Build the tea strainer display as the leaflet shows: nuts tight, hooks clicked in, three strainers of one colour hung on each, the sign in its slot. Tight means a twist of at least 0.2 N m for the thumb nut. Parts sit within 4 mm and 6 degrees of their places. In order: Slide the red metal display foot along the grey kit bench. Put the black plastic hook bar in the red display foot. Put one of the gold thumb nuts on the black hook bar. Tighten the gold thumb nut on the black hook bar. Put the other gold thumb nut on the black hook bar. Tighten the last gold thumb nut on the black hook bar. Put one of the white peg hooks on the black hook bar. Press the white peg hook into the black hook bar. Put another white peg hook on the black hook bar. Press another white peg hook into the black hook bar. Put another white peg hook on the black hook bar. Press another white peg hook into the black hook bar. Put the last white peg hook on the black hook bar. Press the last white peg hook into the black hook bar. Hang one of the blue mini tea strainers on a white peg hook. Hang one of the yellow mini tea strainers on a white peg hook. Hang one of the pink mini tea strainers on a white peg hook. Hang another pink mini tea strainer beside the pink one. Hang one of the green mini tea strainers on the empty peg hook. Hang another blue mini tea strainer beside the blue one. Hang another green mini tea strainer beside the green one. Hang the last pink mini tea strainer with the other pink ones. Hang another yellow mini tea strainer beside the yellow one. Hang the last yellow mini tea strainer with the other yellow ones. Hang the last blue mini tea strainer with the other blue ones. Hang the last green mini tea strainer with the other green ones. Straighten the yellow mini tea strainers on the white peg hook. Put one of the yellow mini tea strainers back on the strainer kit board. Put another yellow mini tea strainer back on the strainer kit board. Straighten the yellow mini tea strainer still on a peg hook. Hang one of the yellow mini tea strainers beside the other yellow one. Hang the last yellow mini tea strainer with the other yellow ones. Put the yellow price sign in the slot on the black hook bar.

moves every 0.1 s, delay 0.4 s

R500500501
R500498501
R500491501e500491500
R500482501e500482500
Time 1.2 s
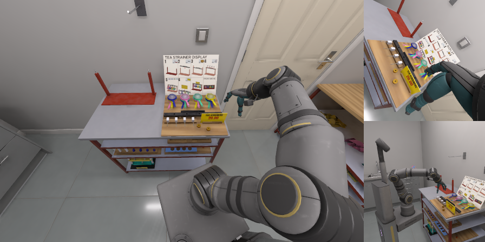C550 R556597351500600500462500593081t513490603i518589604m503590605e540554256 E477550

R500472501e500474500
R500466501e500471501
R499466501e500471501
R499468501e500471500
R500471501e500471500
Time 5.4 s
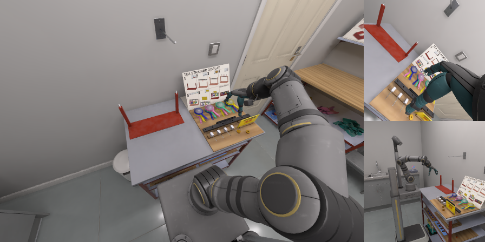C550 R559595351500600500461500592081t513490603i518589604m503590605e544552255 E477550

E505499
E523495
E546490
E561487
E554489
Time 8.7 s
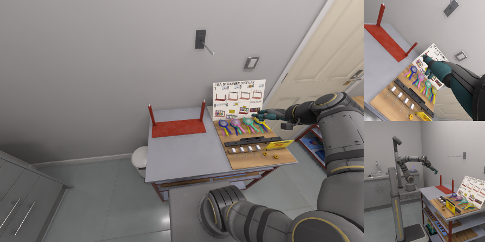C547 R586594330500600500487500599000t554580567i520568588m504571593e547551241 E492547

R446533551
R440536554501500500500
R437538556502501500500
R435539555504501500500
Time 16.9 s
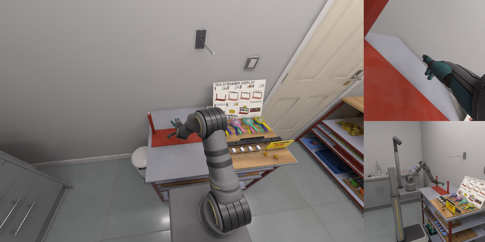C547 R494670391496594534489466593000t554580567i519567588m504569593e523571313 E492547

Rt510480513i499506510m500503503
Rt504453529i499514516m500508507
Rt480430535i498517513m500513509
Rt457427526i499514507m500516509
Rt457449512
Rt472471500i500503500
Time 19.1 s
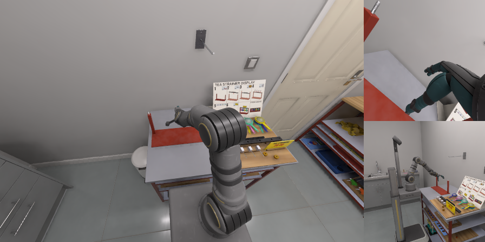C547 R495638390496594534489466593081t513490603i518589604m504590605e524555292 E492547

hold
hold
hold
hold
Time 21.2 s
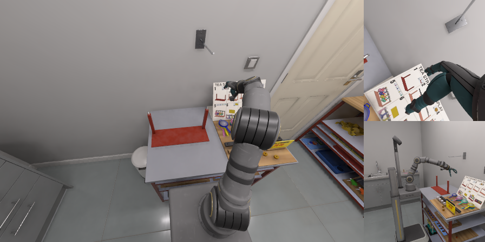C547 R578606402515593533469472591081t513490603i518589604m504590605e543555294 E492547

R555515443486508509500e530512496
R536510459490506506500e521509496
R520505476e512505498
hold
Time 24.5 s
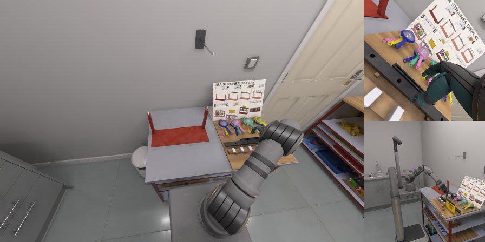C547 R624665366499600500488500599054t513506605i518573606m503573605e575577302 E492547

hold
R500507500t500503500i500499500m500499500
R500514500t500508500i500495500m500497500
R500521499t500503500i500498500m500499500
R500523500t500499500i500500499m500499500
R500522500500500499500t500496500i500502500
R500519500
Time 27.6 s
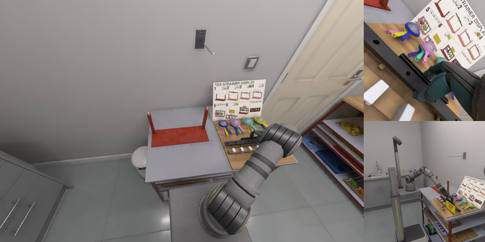C547 R624672366500600500488500599034t513515605i518562605m504562605e578581303 E492547

R434444521493500502500
R425448523493499502500
R421450524494500501500
R419452523495500501500
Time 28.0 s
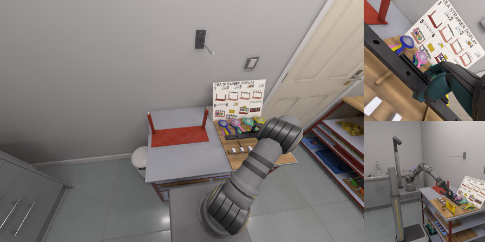C547 R618656368499600498488502599034t513515605i518562605m504562605e572572302 E492547

R418454522
R417456521498500501500
R416458521
R415461520
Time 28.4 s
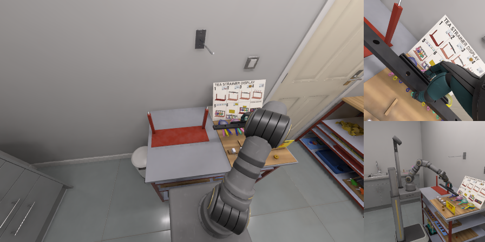C547 R596640375498600491488509599034t513515605i518562605m504562605e557562300 E492547

R414463519
R413466518501500501500
R412468517502500501500
R411470516503500500500
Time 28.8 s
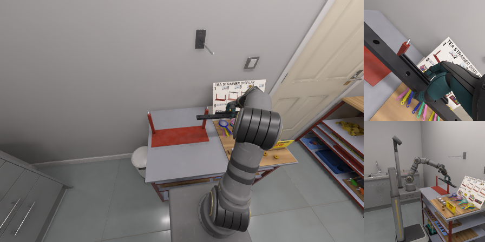C547 R570626381498599489488511599034t513515605i518562605m504562605e544555295 E492547

R409472515503499500500
R408476515504500499500
R409480514505500499500
R413491513507500499500
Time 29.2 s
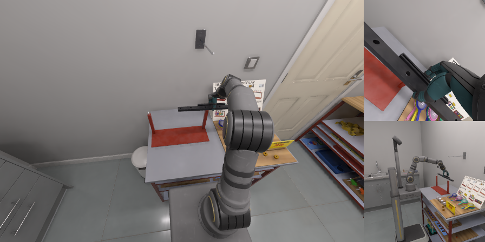C547 R543616387497599490488510599034t513515605i518562605m504562605e537553291 E492547

R422502511507500499500
R444518508506500499500
R468530505
R487534502
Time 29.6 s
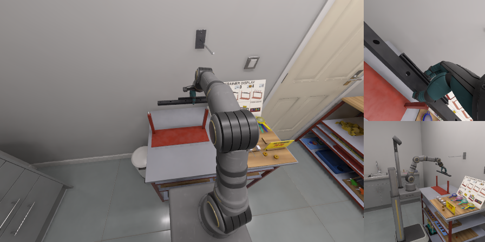C547 R514608392499600494488506599034t513515605i518562605m504562605e529553291 E492547

R497532500
R500521500
hold
hold
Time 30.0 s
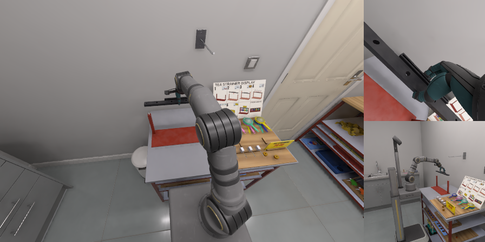C547 R497614395500600500488500599034t513515605i518562605m504562605e522556294 E492547

hold
hold
hold
hold
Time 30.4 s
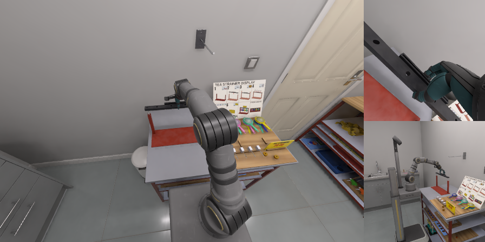C547 R496621395500600500488500599034t513515605i518562605m504562605e521557295 E492547

hold
hold
R502499500
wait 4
R501500500
R502502499
R502505499
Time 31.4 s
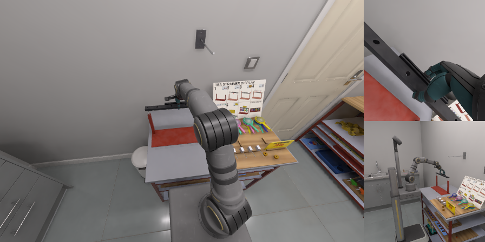C547 R496621395500600500488500599034t513515605i518562605m504562605e521557295 E492547

R502506499501499500500
R502507500
R501507500
R501507500
R501506500
R501506500
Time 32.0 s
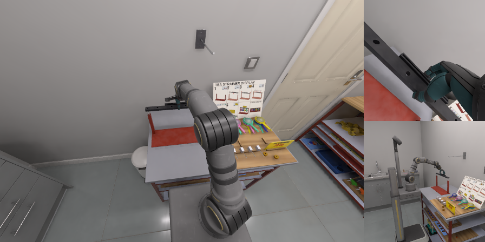C547 R496622395500600500488500599034t513515605i518562605m504562605e521557295 E492547

R501506500
R501508500
R501499501500500500500
hold
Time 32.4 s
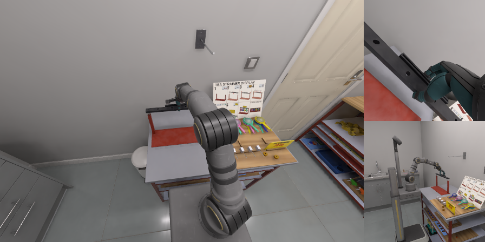C547 R497625395500600501487499599034t513515605i518562605m504562605e521557295 E492547

hold
hold
hold
R501499500
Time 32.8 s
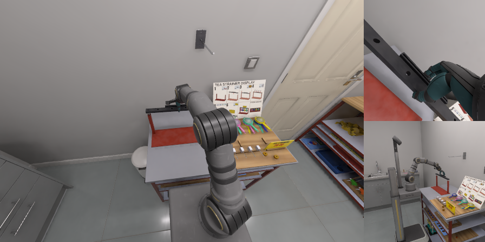C547 R496625395500600501487499599034t513515605i518562605m504562606e520556296 E492547

hold
R502500499
hold
R502501499
hold
R501502500
hold
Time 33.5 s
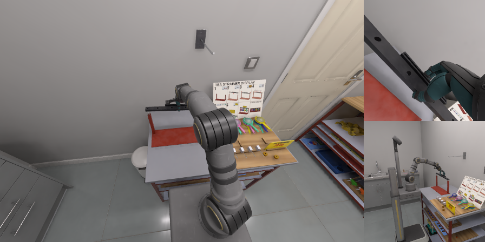C547 R497625395500600501487499599034t513515605i518562605m504562606e521557295 E492547

R501501501
hold
hold
hold
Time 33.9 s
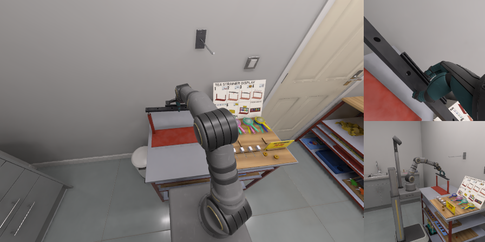C547 R497625394500600501487499599034t513515605i518562605m504562606e521557295 E492547

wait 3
R502500500
R502501500
Rt500526492i500485496m499490497
R502501501
R502501501
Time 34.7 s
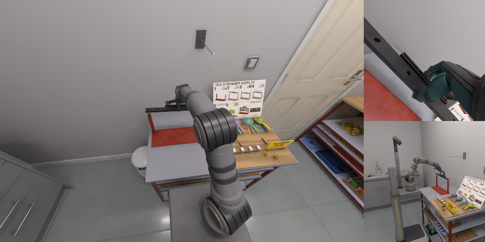C547 R497626395500600501487499599034t513515605i518562605m504562606e521557295 E492547

R502502500
hold
hold
hold
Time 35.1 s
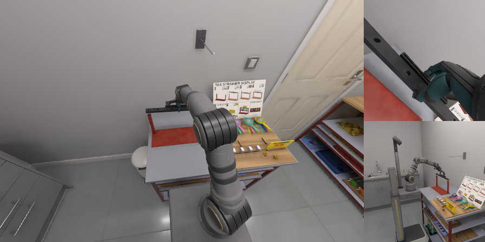C547 R497627395500600501487499599034t513515605i518562605m503562606e521557295 E492547

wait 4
R502500500
R502502500
R502504500
R502506499
R502507499
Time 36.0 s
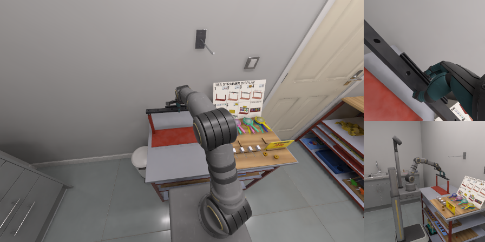C547 R497627395500600501487499599034t513515604i518562605m503562606e521557296 E492547

R502508499
R502508499
hold
hold
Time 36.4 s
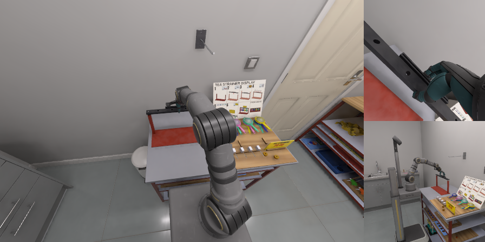C547 R497629395500600501487498599034t513515604i518562605m503562606e521558296 E492547

R502501500
hold
hold
hold
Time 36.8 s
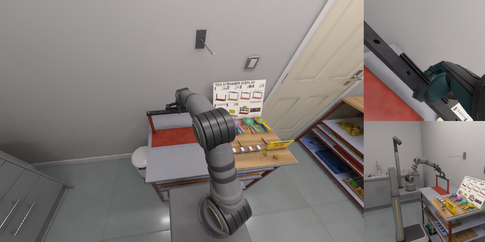C547 R497631394500600502487498599034t513516604i518562605m503563606e521558296 E492547

R502501500t499514497i500491498m500494498
Rt500501500i500499500m500499500
Rt500499500i500501500m500501500
Rt500499500i500502500m500502500
Rt500499500i500502500m500502500
Rt500498500i500502500m500502500
Rt499493500i500506500m500506500
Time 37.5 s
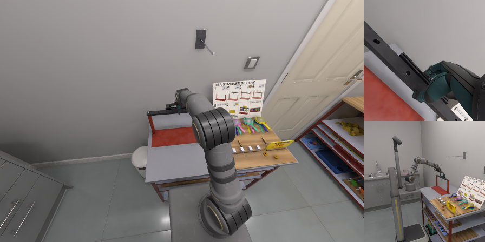C547 R497631395500600501487499599036t513514604i519563606m503563606e521558297 E492547

Rt499495500i499505500m500505500
Rt499497500i499503500
hold
R501496500t500496500i500504500m501504500
R501490500t500494500i500506500m501506500
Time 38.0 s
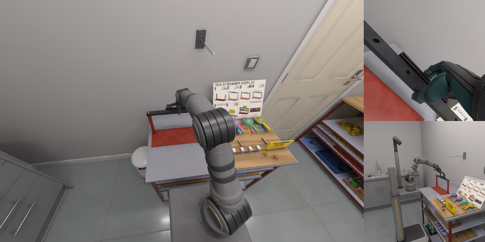C547 R497631394500600501487499599042t513512604i519567606m503567606e521558297 E492547

R501481500t500495500
R501472500
R501469500
R501471500
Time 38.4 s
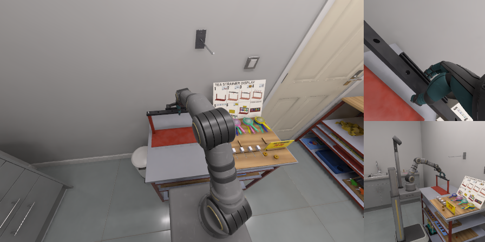C547 R497631394500600501487499599052t513507605i518571606m503572606e521558297 E492547

R501479500
R501487500
hold
hold
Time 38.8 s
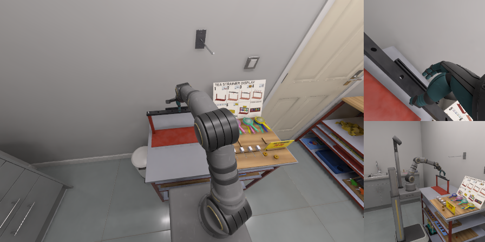C547 R497623394500600501487499599060t513503605i518576606m504576606e522557295 E492547

hold
hold
Rm500499499
Rt500497500i499504500m500490497
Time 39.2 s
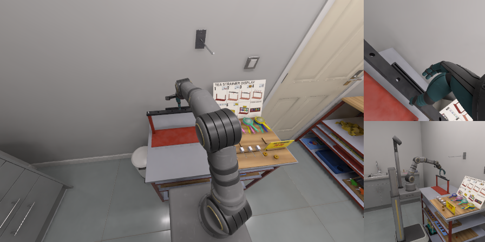C547 R497619394500600501487499599060t513503605i518576606m504576606e522556294 E492547

Rt500492500i497508500m500473486
Rt500488499i496512498m501466470
Rt500489499i496510498m502471461
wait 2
Rm500499495
hold
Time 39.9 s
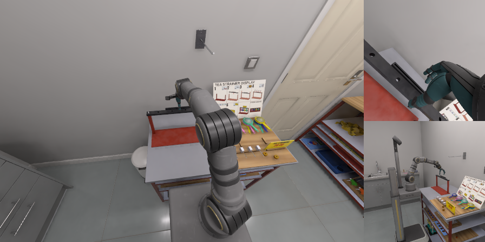C547 R497619394500600501487499599058t513496605i515583605m504551593e522556294 E492547

R505499500
R514498499499501501500
R528496496498502501500
R546495493498503501500
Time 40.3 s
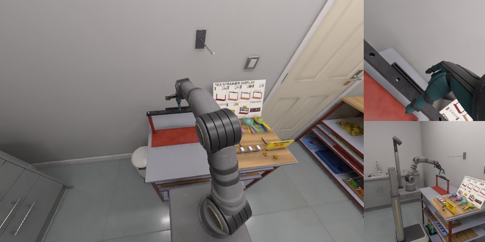C547 R497619394500600501487499599061t513490603i513590604m505536563e522556294 E492547

R562493489498505501500t500509501i500495501
R576493485498506502500t500515501i500489501
R584493482498507502500t500515501i500489501
R587495480498507502500t500512500i500487500
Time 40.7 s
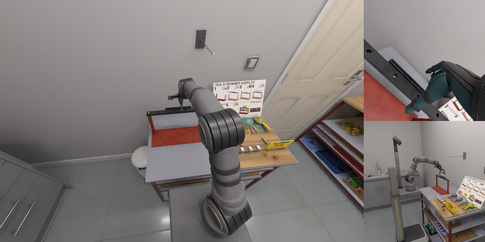C547 R502618394499600500488500599061t513490603i513590604m505536563e524555293 E492547

R588498478498507501500t500512500i500486500
R588502476498508501500t500507500i500487500
R587507474498508501500t500507500i500494500
R586510473498509501500t500503500i500496500
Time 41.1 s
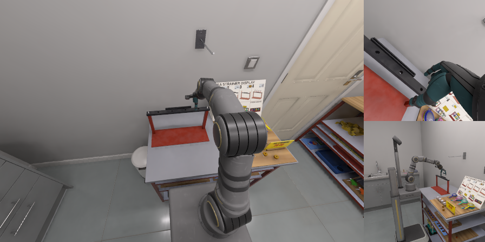C547 R525616389497600499494501600041t513504605i513579605m505536563e531552288 E492547

R585514471498509501500
R584516470498510500500t500499500
R583519468498510500500t501507499i501491499m500500499
R582521467498510500500t500502500i500498500
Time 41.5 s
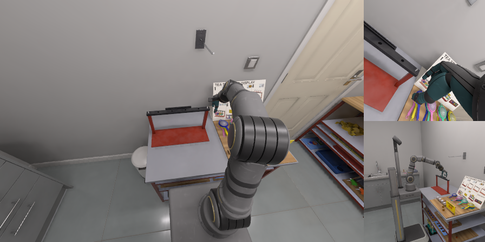C547 R552617381496600497503503600026t513513605i513566605m505536563e537550283 E492547

R581523466498509500500t501512498i501490498m500500498
R581525466498509499500t500498501i499504501m500500501
R579526465499509499500m500500501
R578528464499509498500t499494501
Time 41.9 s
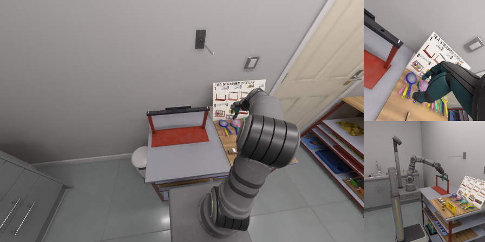C547 R578622372495600496513505599020t513516604i513561605m505536562e542550283 E492547

R577529463500509498500
R577531462500509498500
R576533462501509497500
R574535462502509497500
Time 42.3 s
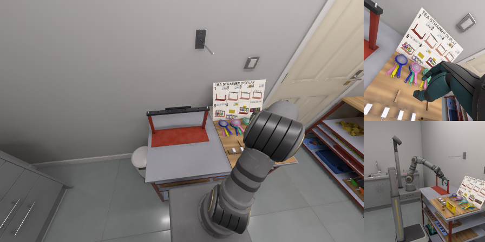C547 R603630361494600495522507597020t513517605i513562605m505536562e548553287 E492547

R571539464503509496500
R565545466503508496500e544532506
R553551473503507497500
R534554482
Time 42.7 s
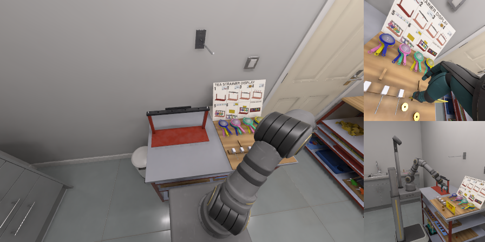C547 R627640349496600495532506595022t512515605i513563606m505536562e559558292 E492547

R517551491
R506543497501501499500
R501531499
hold
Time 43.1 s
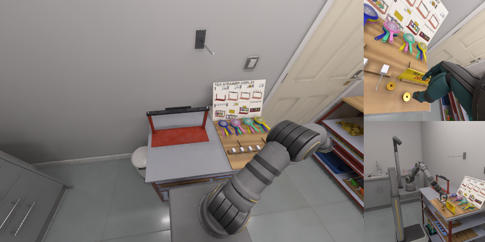C547 R647652338498600499540502591022t512515605i513563606m505536562e572566294 E492547

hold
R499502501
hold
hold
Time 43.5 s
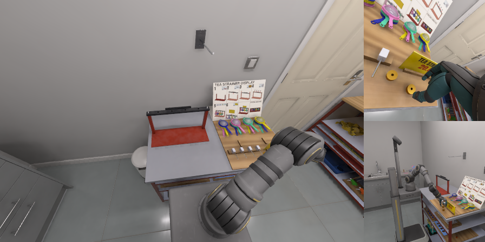C547 R650667337499600500541501591022t512515605i513563606m505536562e580575295 E492547

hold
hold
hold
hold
